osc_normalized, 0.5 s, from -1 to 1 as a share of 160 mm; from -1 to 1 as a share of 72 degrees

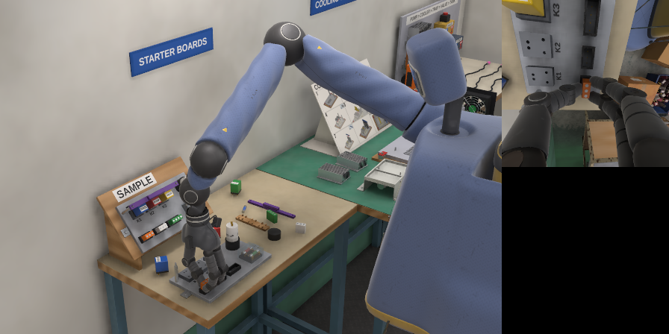R 547 323 43, -9 2 -100, -99 5 9, 7, tips 0 -15 175, 15 16 177, -15 15 178. Camera -343 1392 1069, 51 -74 -45, -83 -56 -1

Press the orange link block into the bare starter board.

[-0.001, -0.001, -0.011, 0.000, 0.000, 0.000, 0.81, 0.000, -0.137, 0.049, 0.000, 0.117, 0.035, 0.000, 0.117, 0.036]
